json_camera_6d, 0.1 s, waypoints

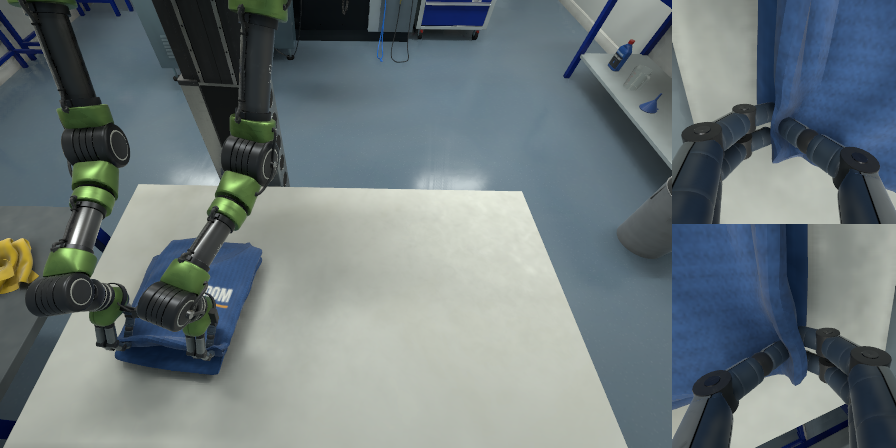R -507 274 780, -4 82 57, -10 57 -82, 3, tips 0 -3 144, 12 16 147, -12 17 146. L -304 291 768, -4 82 57, 10 -57 82, 1, tips 0 4 142, 12 -13 147, -12 -15 145. Base. Camera 1677, 0 -58 -81
{"right": {"position": [-0.507, 0.274, 0.780], "rotation": [0.994, 0.090, -0.063, -0.103, 0.565, -0.819], "gripper": 0.003, "thumb": [0.000, -0.003, 0.144], "index": [0.012, 0.016, 0.147], "middle": [-0.012, 0.017, 0.146]}, "left": {"position": [-0.304, 0.291, 0.768], "rotation": [-0.994, -0.089, 0.064, 0.104, -0.567, 0.817], "gripper": 0.001, "thumb": [0.000, 0.004, 0.142], "index": [0.012, -0.013, 0.147], "middle": [-0.012, -0.015, 0.145]}, "base": [0.000, 0.000, 0.000]}

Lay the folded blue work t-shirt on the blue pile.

{"right": {"position": [-0.509, 0.290, 0.785], "rotation": [0.994, 0.089, -0.063, -0.105, 0.622, -0.776], "gripper": 0.000, "thumb": [0.000, 0.012, 0.135], "index": [0.012, 0.000, 0.141], "middle": [-0.012, 0.005, 0.141]}, "left": {"position": [-0.305, 0.308, 0.773], "rotation": [-0.994, -0.091, 0.063, 0.106, -0.626, 0.772], "gripper": 0.000, "thumb": [0.000, -0.007, 0.137], "index": [0.012, 0.002, 0.140], "middle": [-0.012, -0.005, 0.142]}, "base": [0.000, 0.000, 0.000]}
